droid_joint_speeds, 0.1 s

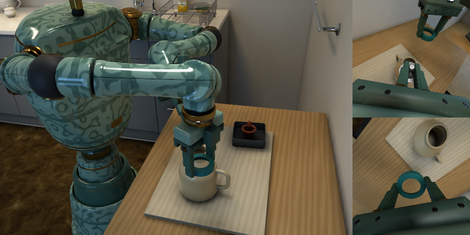R joints 118 23 -116 61 -96 101 -167, 613 -205 213, 0 1 -100, 22 98 1, 61. L joints 89 18 -80 116 62 -87 -90, 507 -74 231, 66 -48 -58, -58 -81 0, 12. Torso joints 311. Base. Camera 889 -693 699, -47 70 -54, 85 53 -6

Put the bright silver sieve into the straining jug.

[0.00, 0.00, 0.00, 0.01, 0.00, 0.00, 0.01, 0.57, -0.02, -0.23, -0.02, -0.51, -0.11, 0.30, -0.29, 1.00, 0.000, 0.000, 0.000, 0.00]
